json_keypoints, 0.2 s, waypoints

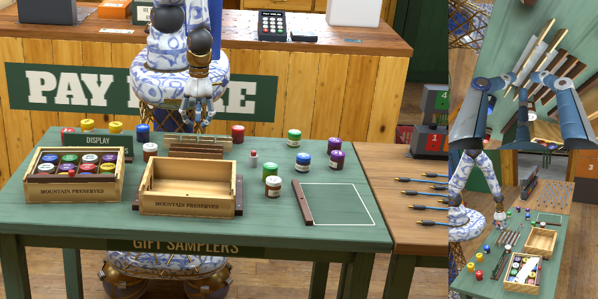R 321 121 90, -1 0 -100, 100 0 -1, 27, tips 0 -22 146, 19 11 146, -19 11 146. Base. Camera 1914 210 760, -90 0 -43, -2 100 4
{"arm": {"points": [322.1, 122.0, 210.4, 297.7, 121.4, 90.6, 345.0, 121.5, 90.3], "thumb": [0.0, -21.5, 146.5], "index": [18.8, 10.9, 146.3], "middle": [-18.9, 10.6, 146.3]}, "base": [0.0, 0.0, 0.000]}

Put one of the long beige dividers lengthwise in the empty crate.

{"arm": {"points": [320.1, 124.0, 202.4, 295.0, 123.3, 82.6, 343.7, 123.5, 82.2], "index": [19.5, 11.2, 146.5], "middle": [-19.4, 11.0, 146.5]}, "base": [0.9, 0.2, 0.001]}
